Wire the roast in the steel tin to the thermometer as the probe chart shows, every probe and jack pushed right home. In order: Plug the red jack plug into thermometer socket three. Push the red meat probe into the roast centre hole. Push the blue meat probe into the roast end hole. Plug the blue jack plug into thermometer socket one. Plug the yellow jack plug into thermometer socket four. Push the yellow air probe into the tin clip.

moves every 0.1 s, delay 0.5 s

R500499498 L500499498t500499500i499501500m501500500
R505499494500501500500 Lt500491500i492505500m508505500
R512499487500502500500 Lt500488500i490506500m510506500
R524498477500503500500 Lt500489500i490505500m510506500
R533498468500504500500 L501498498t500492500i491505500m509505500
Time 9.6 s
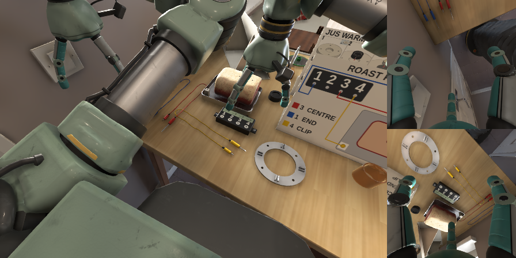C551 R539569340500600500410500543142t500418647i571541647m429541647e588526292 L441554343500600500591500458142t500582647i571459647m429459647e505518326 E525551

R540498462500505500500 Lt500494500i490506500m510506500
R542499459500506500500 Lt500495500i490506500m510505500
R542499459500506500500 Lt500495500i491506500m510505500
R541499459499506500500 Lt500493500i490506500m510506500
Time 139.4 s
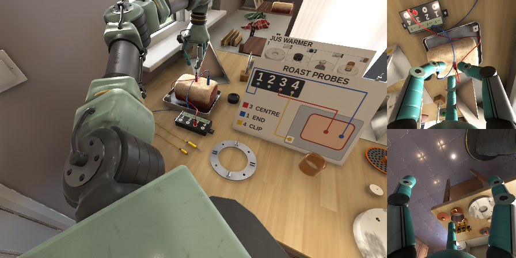C548 R623569184500600500485500599142t500418647i571541647m429541647e598538124 L499581419492600500400492503028t500522646i519489647m481489646e457530366 E557548

L485507497506448502500
L486507497506448501500
L486507497507448501500e491508499
L486507497507448502500e492509499
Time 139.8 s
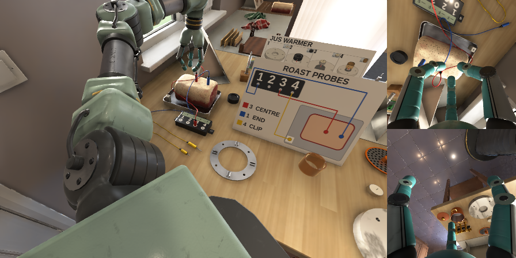C548 R623570184500600500485500599142t500418647i571541647m429541647e598538124 L494585418489599499421491439028t500522646i519489647m481489646e453531366 E557548

L487507497506451502500
L489506497506457502500
L491504497505467501500
L493502498504476501500
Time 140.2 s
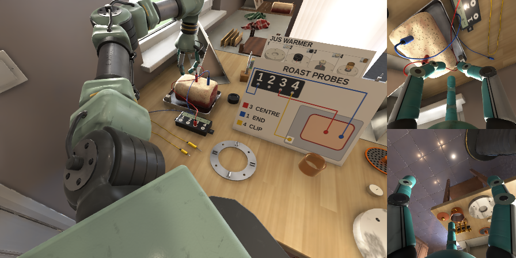C548 R623570184500600500485500599142t500418647i571541647m429541647e598538124 L489588417488599499476496403028t500522646i519489647m481489646e448534365 E557548

L495501498502485500500
L498499498501492500500e501505501
L499499498
hold
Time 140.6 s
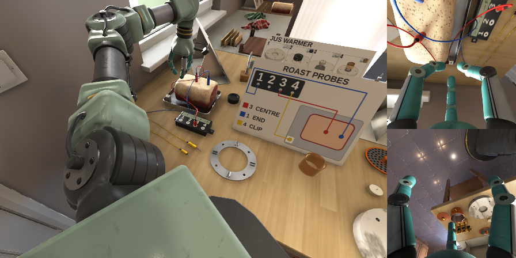C548 R623570184500600500485500599142t500418647i571541647m429541647e598538124 L484591416485599499535504407028t500522646i519489647m481489646e445536364 E557548

hold
hold
hold
hold
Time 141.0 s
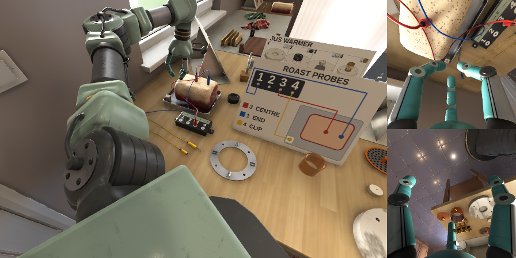C548 R623570184500600500485500599142t500418647i571541647m429541647e598538124 L483592416485599499552507415028t500522646i519489647m481489646e444537364 E557548

L500498499
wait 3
B499500505
B496498518
B493495535
B490493551
B488492560
B487492561
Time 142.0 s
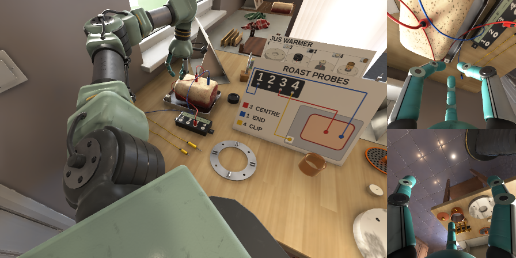C548 R623570184500600500485500599142t500418647i571541647m429541647e598538124 L483592416485599499552507415028t500522646i519489647m481489646e444537364 E557548

B488493555
B491495543
B495497526
hold
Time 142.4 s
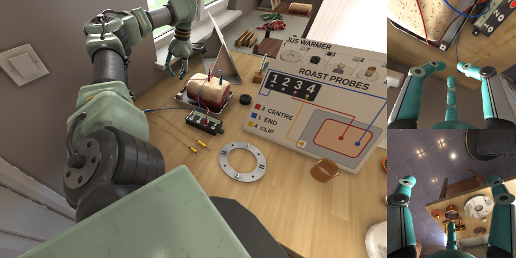C548 R623570183500600500485500599142t500418647i571541647m429541647e599538125 L483592416485599499552507415028t500522646i519489647m481489646e440537362 E557548

hold
hold
hold
hold
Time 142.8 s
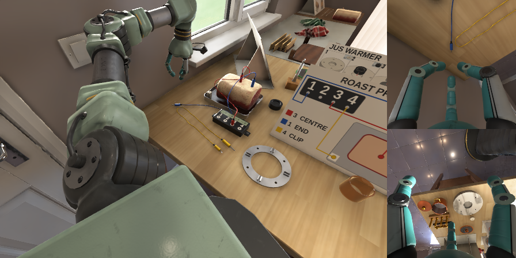C548 R624569184500600500485500599142t500418647i571541647m429541647e599538125 L483591416486599499552507415028t500522646i519489647m481489646e445537364 E557548

hold
hold
hold
L500508500
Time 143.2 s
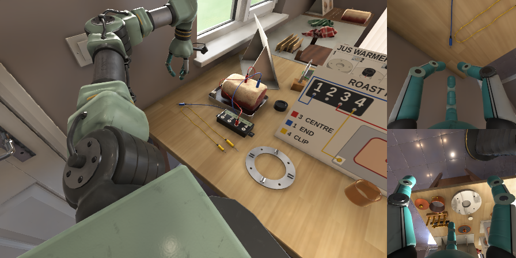C548 R623570184500600500485500599142t500418647i571541647m429541647e598538124 L483592416485599499552507415028t500522646i519489647m481489646e444537364 E557548

L500520500
L500536500500501500500
L501547501
L501550501501502499500
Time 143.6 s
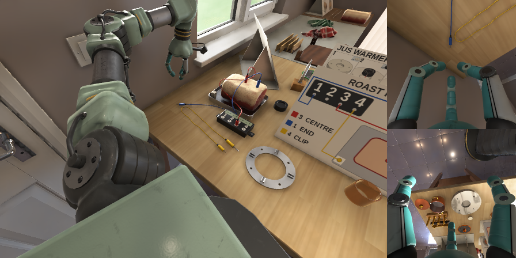C548 R623570184500600500485500599142t500418647i571541647m429541647e598538124 L483592416485599499552507415028t500522646i519489647m481489646e445537364 E557548

L502545501
L501533500
L501522500
L500511499
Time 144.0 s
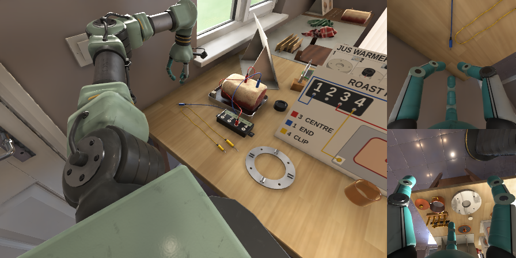C548 R623570184500600500485500599142t500418647i571541647m429541647e598538124 L483601416485599499551507414028t500522646i519489647m481489646e445541365 E557548

hold
hold
hold
hold
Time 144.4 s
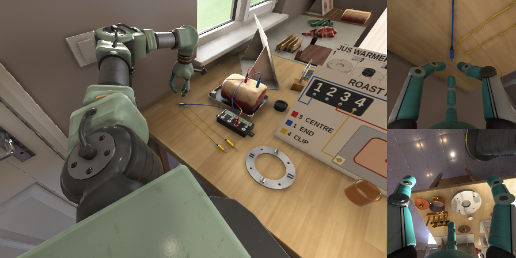C548 R623570184500600500485500599142t500418647i571541647m429541647e598538124 L484617417486599499550507414028t500522646i519489647m481489646e447544365 E557548

L496504500500500502500
L492511500500500504500
L490518500500500506500
L490520500501500506500
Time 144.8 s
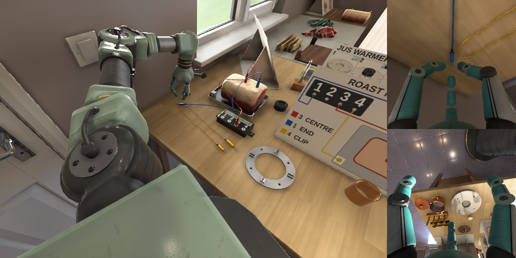C548 R623570184500600500485500599142t500418647i571541647m429541647e598538124 L484619417486599500550507414028t500522646i519489647m481489646e447545366 E557548

L492519500501500506500
L494516499
L498511499500500502500
L501507499
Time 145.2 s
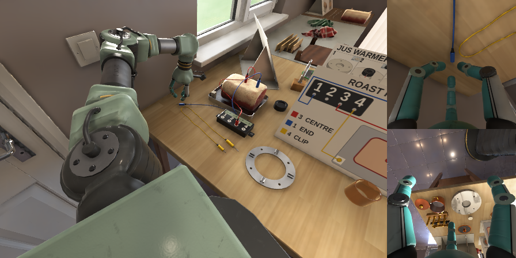C548 R623570184500600500485500599142t500418647i571541647m429541647e598538124 L482623417482598499550509414028t500522646i519489647m481489646e449546366 E557548

L505503499
L507500499
L509498499
L508498498
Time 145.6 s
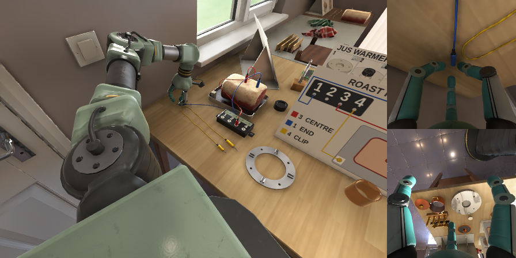C548 R623570184500600500485500599142t500418647i571541647m429541647e598538124 L480630418476597500550512414028t500522646i519489647m481489646e451548367 E557548

L507498496
L505498495
L503498496500500498500
L501499499500500496500
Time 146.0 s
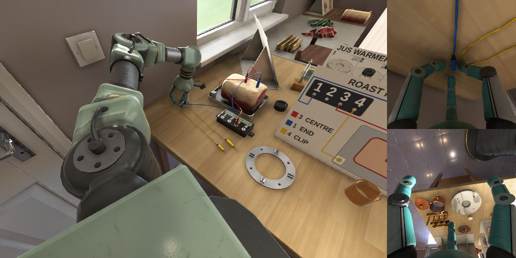C548 R623570184500600500485500599142t500418647i571541647m429541647e598538124 L482631418476597500550512414028t500522646i519489647m481489646e454548367 E557548

L499499500500500493500
L499499500500500491500t500496500i496503499m503502500
L499500499i495503499
L500501499500500496500t500496500i495503500m504502500
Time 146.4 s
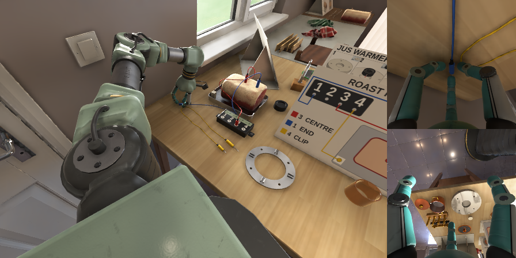C548 R623570184500600500485500599142t500418647i571541647m429541647e598538124 L484631417476597500550512414028t500522646i519489647m481489646e454548367 E557548

L500502499t500496500i496502500m499500500
L500503499t500496500i496502500
Lt500496500i496502500
Lt500500501i496502500
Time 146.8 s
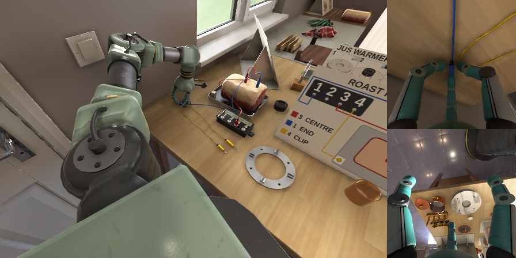C548 R623570184500600500485500599142t500418647i571541647m429541647e598538124 L485631417485599500550507414023t500519646i516491646m482489647e450548366 E557548

Lt500498499i497502498m504502499
Lt500495497i494504496m507505497
hold
Lt500495497i494504496m508505497
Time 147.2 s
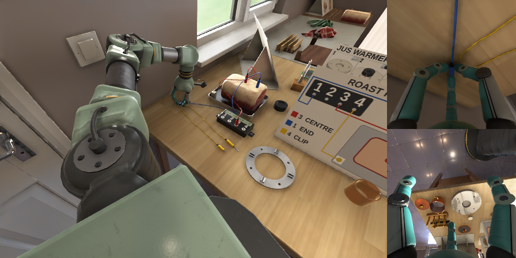C548 R623570184500600500485500599142t500418647i571541647m429541647e598538124 L485631417486599500551507414018t500515647i512493647m481489646e450549367 E557548

L500499499t500494497i493505496m509505497
L500495499t500493497i492505495m510506496
L500490499i491506495
L499486499t500492496i491507494e498493500
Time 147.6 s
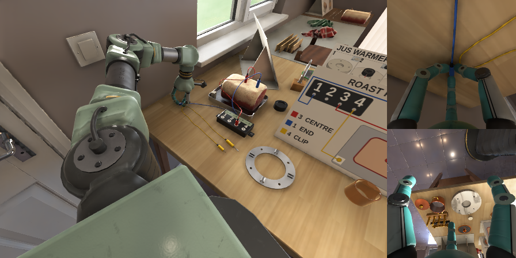C548 R623570184500600500485500599142t500418647i571541647m429541647e598538124 L485631417486599500551507414016t500514646i511493646m481489646e450549367 E557548

L499483498t500496498i495504497
L499483498t500495498i495504497m504502498
L499489498t500503503i505498504m495497504
L499494499t500501503i503499504m497498505
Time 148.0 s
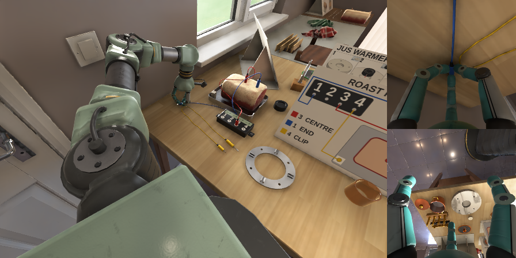C548 R623570184500600500485500599142t500418647i571541647m429541647e598538124 L485630417486599500551507414004t500510644i506496643m489493643e450548366 E557548

Lt500500502i502500503
Lt500497501i498502502m502501502
Lt500496500i497502500m504502500
Lt500501500i503499500m502501500
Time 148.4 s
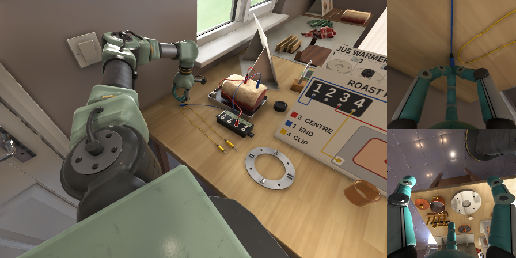C548 R623570184500600500485500599142t500418647i571541647m429541647e598539124 L485626417487599500551507414002t500509644i505496643m490494643e448547366 E557548

L500497498t500513499i512493499m493496499
L500496499t500514500
L503494500505498501500t500510500i509495500m493496500
L507493502512496502500
